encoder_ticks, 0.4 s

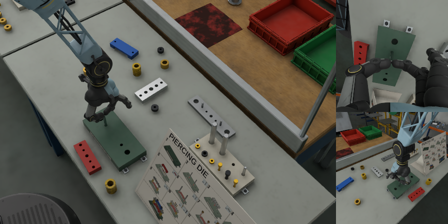R joints -5 33 1 128 -4 22 -12, 547 49 947, -4 -2 -100, 93 37 -4, 2, tips 0 -15 158, 30 98 175, 0 10 160, -30 98 175. Torso joints 608. Base. Camera 389 -820 2118, 26 54 -80, 90 -43 0
1986,2422,2058,3499,2008,2299,1909,2,0,-15,158,30,98,175,0,10,160,-30,98,175,608,0,0,2048

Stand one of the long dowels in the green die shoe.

1984,2454,2056,3496,2006,2271,1911,0,0,5,144,30,95,176,0,-21,136,-30,95,176,606,0,0,2048
